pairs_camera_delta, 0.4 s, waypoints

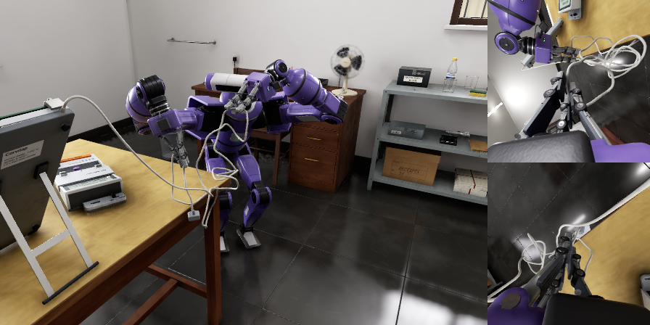R -196 -3 1135, 37 91 20, -93 38 -1, 0. L -26 -187 1218, -61 64 -46, 26 72 65, 4. Camera 1376, 1 -92 -40

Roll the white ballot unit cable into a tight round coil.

R: position x=+0 y=-7 z=+2 rotation rx=-0.4 ry=-0.1 rz=-0.1 grip=-1 | L: position x=+0 y=-7 z=+3 rotation rx=+0.0 ry=+0.3 rz=+0.4 grip=+2
